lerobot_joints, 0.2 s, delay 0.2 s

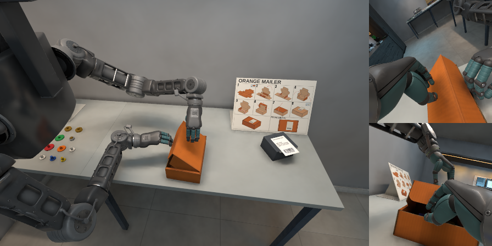R joints 23 9 -85 97 -57 -78 110, 417 137 955, 66 32 -68, 75 -22 63, 10, tips 15 34 125, 21 60 125, 4 60 125, -13 60 122. L joints 40 25 -35 89 75 -90 -51, 522 95 1025, -7 -2 -100, 0 100 -2, 20, tips 15 -29 124, 21 -64 125, 4 -65 126, -12 -65 122. Torso joints 464. Base. Camera 511 -482 1607, -1 75 -66, 100 0 -2
{"right_j1.pos": 22.9, "right_j2.pos": 8.5, "right_j3.pos": -85.1, "right_j4.pos": 97.4, "right_j5.pos": -56.9, "right_j6.pos": -78.2, "right_j7.pos": 109.8, "right_grip.pos": 11, "right_thumb_x.pos": 15.2, "right_thumb_y.pos": 34.3, "right_thumb_z.pos": 124.6, "right_index_x.pos": 20.7, "right_index_y.pos": 59.6, "right_index_z.pos": 124.9, "right_middle_x.pos": 4.0, "right_middle_y.pos": 59.5, "right_middle_z.pos": 124.9, "right_ring_x.pos": -12.9, "right_ring_y.pos": 59.7, "right_ring_z.pos": 121.5, "left_j1.pos": 40.0, "left_j2.pos": 24.7, "left_j3.pos": -34.8, "left_j4.pos": 88.6, "left_j5.pos": 75.1, "left_j6.pos": -89.6, "left_j7.pos": -50.6, "left_grip.pos": 21, "left_thumb_x.pos": 15.3, "left_thumb_y.pos": -29.2, "left_thumb_z.pos": 124.2, "left_index_x.pos": 20.7, "left_index_y.pos": -64.3, "left_index_z.pos": 124.9, "left_middle_x.pos": 4.1, "left_middle_y.pos": -65.0, "left_middle_z.pos": 125.6, "left_ring_x.pos": -12.3, "left_ring_y.pos": -65.1, "left_ring_z.pos": 121.8, "t1.pos": 464.1, "forward.pos": 0.0, "left.pos": 0.0, "turn_left.pos": 0.0}

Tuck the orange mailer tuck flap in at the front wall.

{"right_j1.pos": 23.9, "right_j2.pos": 10.9, "right_j3.pos": -84.9, "right_j4.pos": 99.3, "right_j5.pos": -55.5, "right_j6.pos": -75.3, "right_j7.pos": 109.6, "right_grip.pos": 11, "right_thumb_x.pos": 14.9, "right_thumb_y.pos": 33.9, "right_thumb_z.pos": 124.5, "right_index_x.pos": 20.7, "right_index_y.pos": 59.7, "right_index_z.pos": 124.9, "right_middle_x.pos": 4.0, "right_middle_y.pos": 59.7, "right_middle_z.pos": 125.0, "right_ring_x.pos": -12.4, "right_ring_y.pos": 61.0, "right_ring_z.pos": 121.5, "left_j1.pos": 37.5, "left_j2.pos": 25.4, "left_j3.pos": -35.5, "left_j4.pos": 90.3, "left_j5.pos": 73.6, "left_j6.pos": -87.7, "left_j7.pos": -50.6, "left_grip.pos": 22, "left_thumb_x.pos": 15.4, "left_thumb_y.pos": -28.6, "left_thumb_z.pos": 124.3, "left_index_x.pos": 20.7, "left_index_y.pos": -64.5, "left_index_z.pos": 125.0, "left_middle_x.pos": 4.1, "left_middle_y.pos": -64.9, "left_middle_z.pos": 125.7, "left_ring_x.pos": -12.3, "left_ring_y.pos": -65.0, "left_ring_z.pos": 121.9, "t1.pos": 464.1, "forward.pos": 0.0, "left.pos": 0.0, "turn_left.pos": 0.0}
